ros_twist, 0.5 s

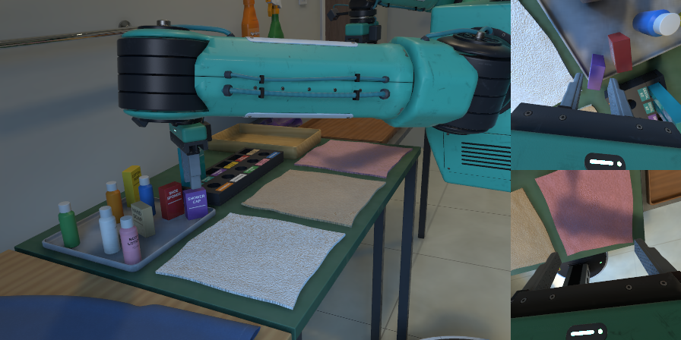R 431 -256 989, 0 0 -100, 0 -100 0, 110. L 572 274 840, 0 0 -100, 85 -53 0, 37. Base. Camera -68 942 1173, 55 -77 -33, -82 -57 -6

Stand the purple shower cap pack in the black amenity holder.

right_twist: {linear: {x: 0.000, y: -0.001, z: 0.000}, angular: {x: 0.00, y: 0.00, z: 0.00}}
right_gripper: {position: 0.110}
left_twist: {linear: {x: 0.000, y: 0.000, z: -0.022}, angular: {x: 0.00, y: 0.00, z: 0.00}}
left_gripper: {position: 0.037}
cmd_vel: {linear: {x: 0.000, y: 0.000}, angular: {z: 0.000}}
